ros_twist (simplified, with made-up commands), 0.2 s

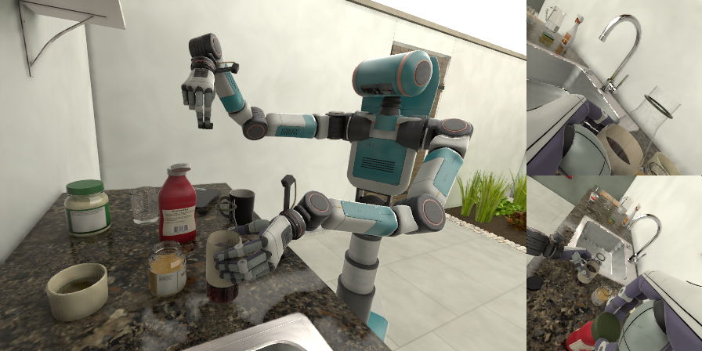R 608 -345 311, 0 1 -100, 76 65 0, 31, tips 16 22 122, 24 68 123, 6 68 123, -8 28 65, -17 31 57. L 768 -113 104, 63 -74 -24, -76 -65 0, 64, tips 16 -7 122, 21 -86 123, 4 -85 123, -12 -89 120, -28 -87 105. Camera 1064 165 355, -80 -54 -26, -58 81 7

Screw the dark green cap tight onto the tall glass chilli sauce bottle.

right_twist: {linear: {x: 0.000, y: 0.000, z: 0.000}, angular: {x: 0.00, y: 0.00, z: 0.00}}
right_gripper: {position: 0.016}
right_thumb: {thumb_x: 0.000, thumb_y: 0.000, thumb_z: 0.000}
right_index: {index_x: 0.000, index_y: 0.000, index_z: 0.000}
right_middle: {middle_x: 0.000, middle_y: 0.000, middle_z: 0.000}
right_ring: {ring_x: 0.000, ring_y: 0.000, ring_z: 0.000}
right_little: {little_x: 0.000, little_y: 0.000, little_z: 0.000}
left_twist: {linear: {x: 0.000, y: 0.000, z: 0.000}, angular: {x: 0.00, y: 0.00, z: 0.00}}
left_gripper: {position: 0.058}
left_thumb: {thumb_x: -0.005, thumb_y: -0.009, thumb_z: -0.002}
left_index: {index_x: 0.000, index_y: 0.005, index_z: 0.000}
left_middle: {middle_x: 0.000, middle_y: 0.015, middle_z: 0.000}
left_ring: {ring_x: 0.000, ring_y: 0.012, ring_z: 0.000}
left_little: {little_x: 0.000, little_y: 0.000, little_z: 0.000}
